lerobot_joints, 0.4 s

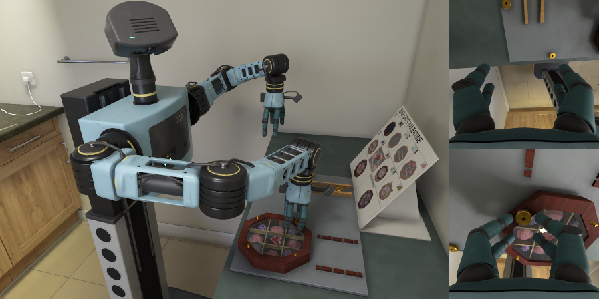R joints 87 0 -97 72 -87 85 -31, 449 67 64, -8 -2 -100, 21 -98 0, 32, tips 18 -24 131, 19 24 131, -19 24 131, -19 -24 131. L joints 107 94 -85 130 -76 108 -52, 322 360 224, 0 0 -100, 0 -100 0, 106, tips 19 61 131, 19 -61 131, -19 -61 131, -19 61 131. Torso joints 692. Base. Camera 544 -682 662, -33 83 -44, 94 35 -4
{"right_j1.pos": 87.1, "right_j2.pos": 0.0, "right_j3.pos": -96.7, "right_j4.pos": 71.6, "right_j5.pos": -86.7, "right_j6.pos": 85.1, "right_j7.pos": -30.9, "right_grip.pos": 29, "right_thumb_x.pos": 18.3, "right_thumb_y.pos": -24.0, "right_thumb_z.pos": 131.2, "right_index_x.pos": 18.6, "right_index_y.pos": 24.4, "right_index_z.pos": 131.4, "right_middle_x.pos": -18.6, "right_middle_y.pos": 23.7, "right_middle_z.pos": 130.9, "right_ring_x.pos": -18.6, "right_ring_y.pos": -23.7, "right_ring_z.pos": 130.9, "left_j1.pos": 107.5, "left_j2.pos": 94.4, "left_j3.pos": -84.7, "left_j4.pos": 130.1, "left_j5.pos": -76.1, "left_j6.pos": 108.2, "left_j7.pos": -52.0, "left_grip.pos": 95, "left_thumb_x.pos": 18.8, "left_thumb_y.pos": 61.0, "left_thumb_z.pos": 131.3, "left_index_x.pos": 18.6, "left_index_y.pos": -61.1, "left_index_z.pos": 131.0, "left_middle_x.pos": -18.6, "left_middle_y.pos": -61.2, "left_middle_z.pos": 131.2, "left_ring_x.pos": -18.6, "left_ring_y.pos": 61.1, "left_ring_z.pos": 131.2, "t1.pos": 692.1, "forward.pos": 0.0, "left.pos": 0.0, "turn_left.pos": 0.0}

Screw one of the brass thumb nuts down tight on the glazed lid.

{"right_j1.pos": 88.0, "right_j2.pos": -0.1, "right_j3.pos": -97.8, "right_j4.pos": 71.6, "right_j5.pos": -89.2, "right_j6.pos": 86.7, "right_j7.pos": -87.0, "right_grip.pos": 29, "right_thumb_x.pos": 18.3, "right_thumb_y.pos": -24.6, "right_thumb_z.pos": 131.2, "right_index_x.pos": 18.6, "right_index_y.pos": 25.1, "right_index_z.pos": 131.4, "right_middle_x.pos": -18.6, "right_middle_y.pos": 23.6, "right_middle_z.pos": 130.7, "right_ring_x.pos": -18.6, "right_ring_y.pos": -23.6, "right_ring_z.pos": 130.8, "left_j1.pos": 107.5, "left_j2.pos": 94.5, "left_j3.pos": -84.7, "left_j4.pos": 130.2, "left_j5.pos": -76.1, "left_j6.pos": 108.2, "left_j7.pos": -52.0, "left_grip.pos": 95, "left_thumb_x.pos": 18.9, "left_thumb_y.pos": 60.8, "left_thumb_z.pos": 131.3, "left_index_x.pos": 18.6, "left_index_y.pos": -61.2, "left_index_z.pos": 130.9, "left_middle_x.pos": -18.6, "left_middle_y.pos": -61.4, "left_middle_z.pos": 131.2, "left_ring_x.pos": -18.6, "left_ring_y.pos": 60.7, "left_ring_z.pos": 131.1, "t1.pos": 692.1, "forward.pos": -0.1, "left.pos": -0.2, "turn_left.pos": 0.0}
